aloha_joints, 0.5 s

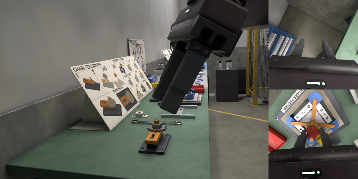R joints 92 127 -114 100 -67 -5 119, 136 -605 121, 0 0 -100, 84 54 0, 37. L joints -5 126 -23 137 -24 -13 -48, 412 349 253, 50 0 -87, 0 -100 0, 48. Torso joints 879. Base. Camera 468 627 319, -5 -98 -18, -99 7 -8
[-0.080, 2.207, -0.400, 2.384, -0.411, -0.228, -0.835, 0.44, 1.600, 2.219, -1.994, 1.742, -1.176, -0.086, 2.076, 0.34, 0.879, 0.000, 0.000, 0.000]

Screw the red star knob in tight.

[-0.079, 2.207, -0.402, 2.383, -0.410, -0.227, -0.837, 0.44, 1.606, 2.225, -1.995, 1.749, -1.179, -0.093, 2.131, 0.48, 0.879, 0.000, 0.000, 0.000]
